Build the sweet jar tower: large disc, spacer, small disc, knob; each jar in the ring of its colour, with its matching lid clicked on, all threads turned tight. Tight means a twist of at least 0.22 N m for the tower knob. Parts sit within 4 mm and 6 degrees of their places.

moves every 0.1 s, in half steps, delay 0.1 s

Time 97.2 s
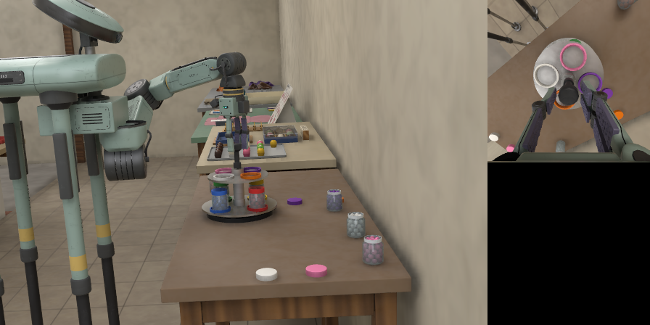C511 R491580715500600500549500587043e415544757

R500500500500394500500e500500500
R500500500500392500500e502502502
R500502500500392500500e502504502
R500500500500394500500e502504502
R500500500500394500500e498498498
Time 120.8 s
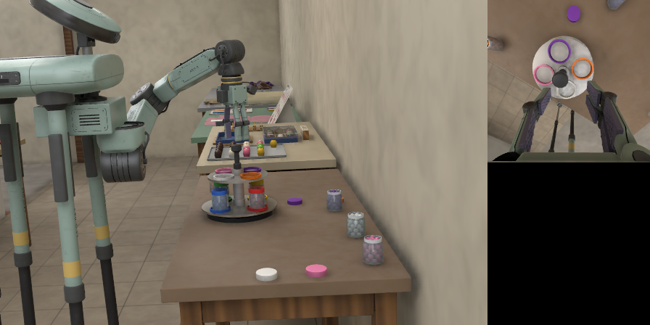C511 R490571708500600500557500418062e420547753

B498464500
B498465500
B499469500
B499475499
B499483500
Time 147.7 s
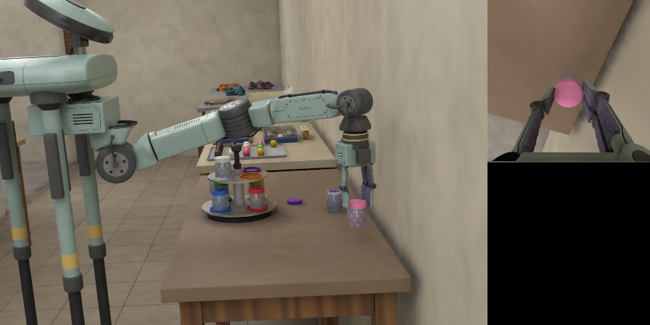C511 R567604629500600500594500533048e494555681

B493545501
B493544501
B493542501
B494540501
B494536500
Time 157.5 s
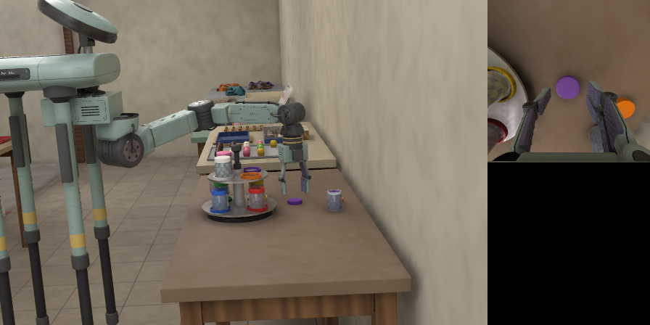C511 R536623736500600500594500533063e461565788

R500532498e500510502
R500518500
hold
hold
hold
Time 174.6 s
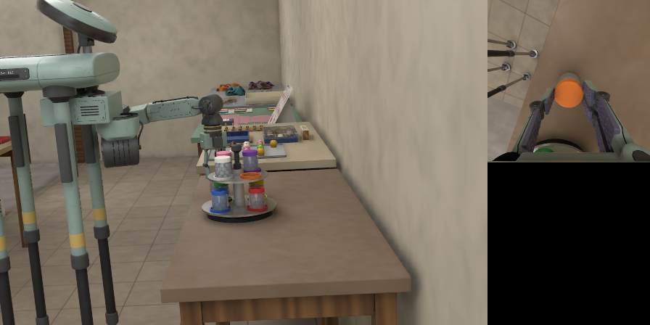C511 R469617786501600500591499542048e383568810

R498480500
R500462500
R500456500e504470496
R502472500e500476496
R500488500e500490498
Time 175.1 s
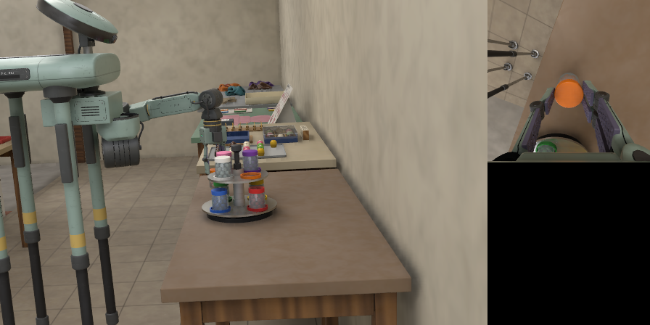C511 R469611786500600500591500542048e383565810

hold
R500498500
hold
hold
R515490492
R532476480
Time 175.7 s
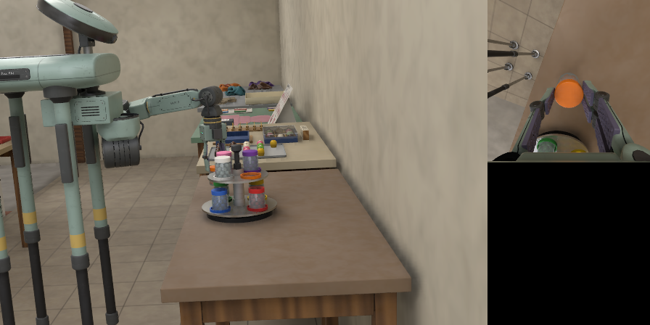C511 R469610786500600500591500542048e383563810

R554458463
R567446452e584456496
R572438443e591448489
R571434439e589450484
R567432434e588450476
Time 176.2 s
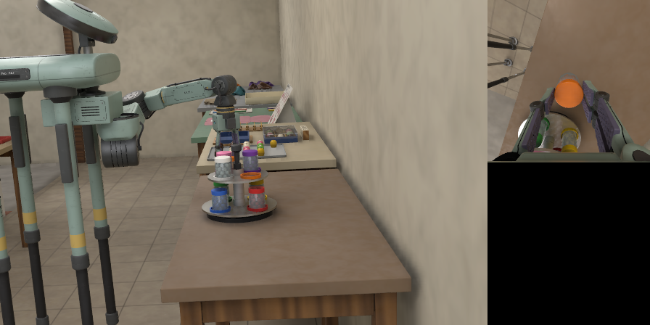C511 R483598776499600500591501542047e401554809

R558432431e581452470
R554430425e576450465
R547428420e572450459
R539430417e565452456
R532432414e563458454
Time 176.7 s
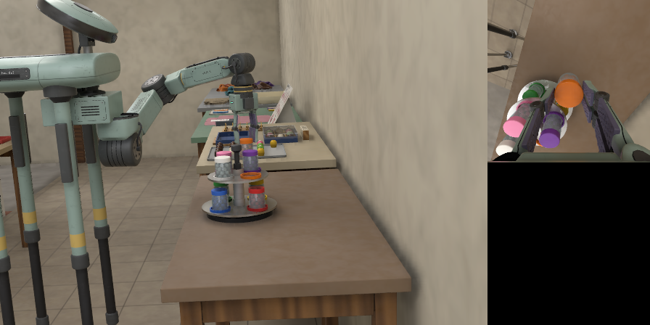C511 R499580757500600500591500542047e423541801

R525440406e574480457
R518452397
R510472392
R499486387e567498454
R489500389
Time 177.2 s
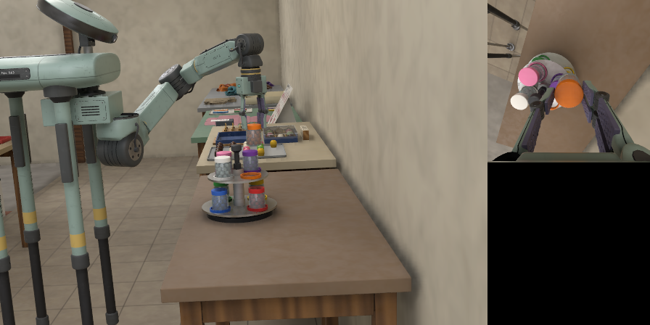C511 R505566731500600500591500542047e441534788

R483514391
R482534414e549518472
R485554443e543540491
R493574471e529542505
R497580488500500500500e514536513
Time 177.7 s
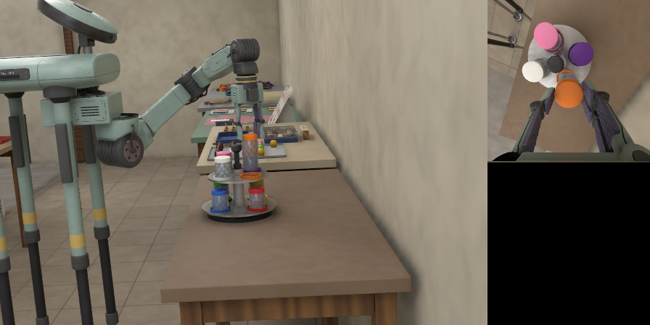C511 R501572707500600500591500542047e455538780

R498564496e506528513
R498542500e503520510
R500518502e501508506
Re498502502
hold
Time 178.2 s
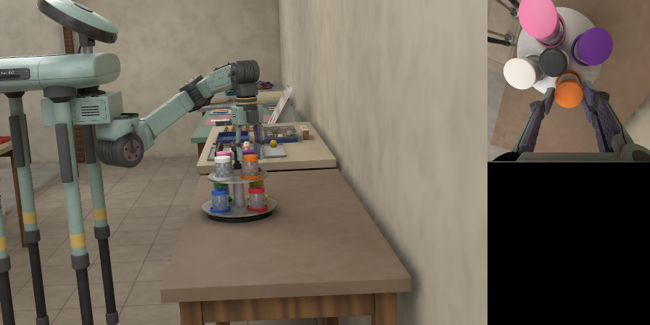C511 R501586705500600500591500542048e457544782

hold
R500504500500500500515
hold
hold
hold
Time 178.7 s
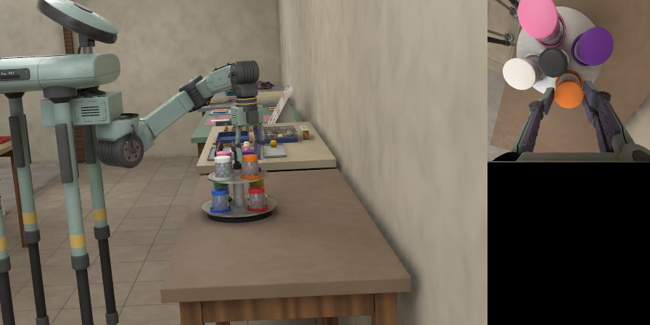C511 R501586705500600500591500542053e457544782

R500498500
hold
R500496500
R500480500
R500458500
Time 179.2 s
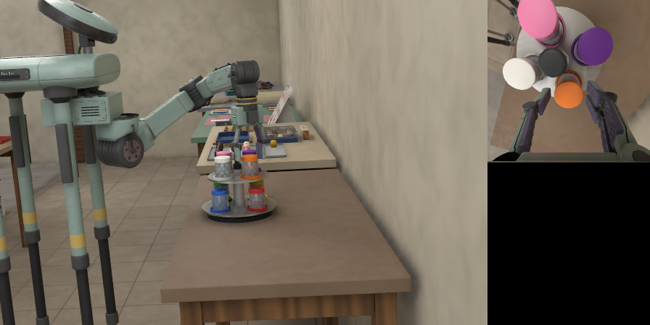C511 R501586705500600500591500542063e457544782

R497428494e496466482
R494410485e497452470
R485420459e505454459
R476446434e520466449
R468486413e544496445
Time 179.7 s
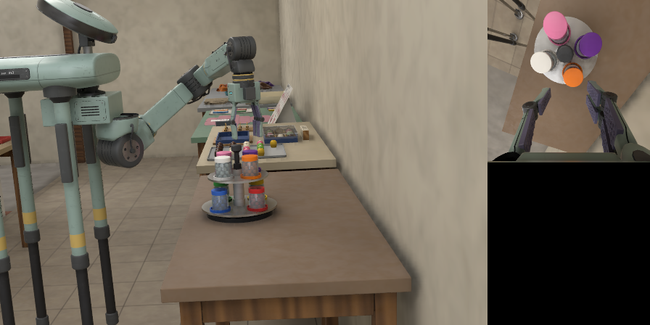C511 R498567700500600500591500542063e457535777

R465516409e548508446
R474532429e536508460
R485528457e518502478
R492518481
R497508494
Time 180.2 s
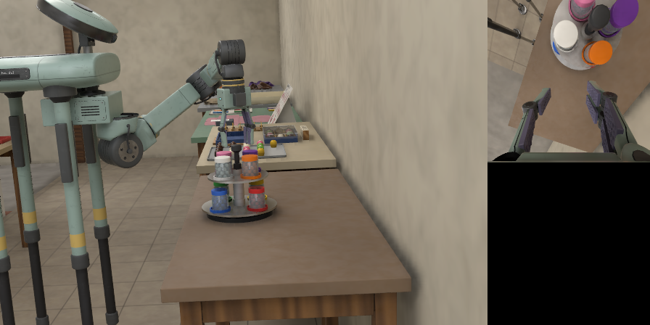C511 R492571682500600501591499542063e466535765

hold
hold
hold
hold
hold
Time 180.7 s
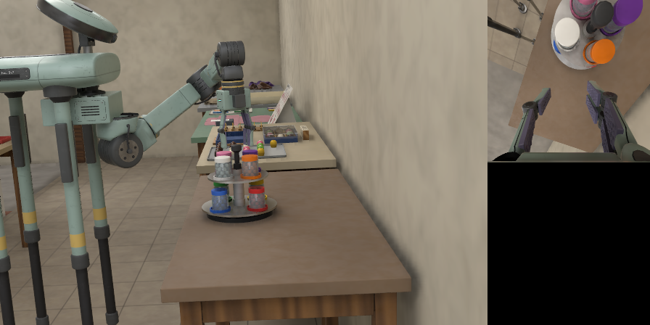C511 R492572682500600500591500542063e466535765

hold
hold
hold
hold
hold
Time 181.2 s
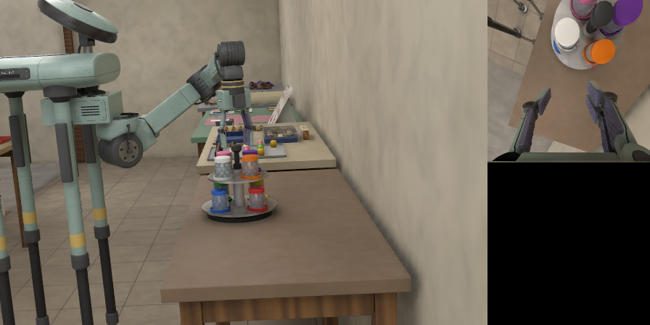C511 R492572682500600500591500542063e466535765

done
